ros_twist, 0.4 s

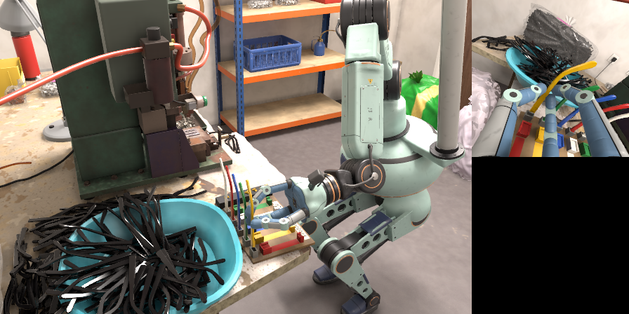R 571 351 96, 99 -1 -12, -1 -100 0, 9, tips 0 -16 148, 9 6 146, -9 6 147. Base. Camera 847 926 593, -34 -80 -49, -92 40 -3

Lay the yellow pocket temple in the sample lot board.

twist: {linear: {x: -0.003, y: 0.001, z: 0.005}, angular: {x: 0.02, y: 0.00, z: -0.01}}
gripper: {position: 0.007}
thumb: {thumb_x: 0.000, thumb_y: 0.000, thumb_z: 0.000}
index: {index_x: 0.000, index_y: 0.000, index_z: 0.000}
middle: {middle_x: 0.000, middle_y: 0.000, middle_z: 0.000}
cmd_vel: {linear: {x: 0.000, y: 0.000}, angular: {z: 0.000}}
